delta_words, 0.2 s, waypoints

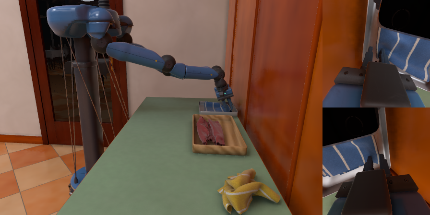R 416 428 1391, 36 93 4, 92 -35 -15, 22. L 432 428 1500, 34 93 -13, -93 35 9, 22. Base. Camera 468, 0 29 96, 100 1 0

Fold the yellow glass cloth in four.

R right 6 up 10 near 1 cw 1 tipright 2 L right 5 up 9 away 1 ccw 1 tipright 2
